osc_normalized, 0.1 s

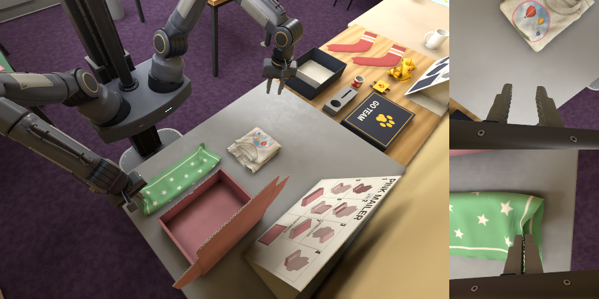R 445 -255 46, 0 18 -98, 0 -98 -18, 2. L 508 343 212, 0 0 -100, -77 -64 0, 31. Base. Camera 867 -265 832, -39 39 -83, 68 73 2

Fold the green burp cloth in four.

[-0.003, -0.007, -0.014, 0.000, 0.000, 0.000, 1.00, 0.000, 0.000, 0.000, 0.000, 0.000, 0.000, 0.43, 0.000, 0.000, 0.000]
